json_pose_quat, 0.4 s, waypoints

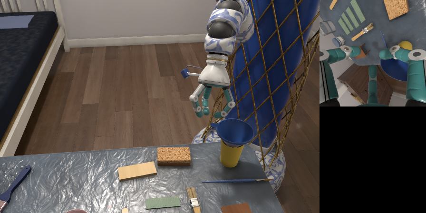R 651 112 203, 47 21 -85, -86 33 -39, 38, tips 0 -34 137, 20 11 133, -21 12 133. Camera 1243 419 732, -61 -51 -60, -64 77 0
{"arm": {"position": [0.651, 0.112, 0.203], "rotation": [0.264, -0.574, 0.773, -0.058], "gripper": 0.038, "thumb": [0.000, -0.034, 0.137], "index": [0.020, 0.011, 0.133], "middle": [-0.021, 0.012, 0.133]}}

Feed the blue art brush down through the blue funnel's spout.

{"arm": {"position": [0.695, 0.112, 0.178], "rotation": [0.199, -0.582, 0.788, -0.029], "gripper": 0.023, "thumb": [0.000, -0.021, 0.133], "index": [0.015, 0.008, 0.133], "middle": [-0.015, 0.008, 0.133]}}
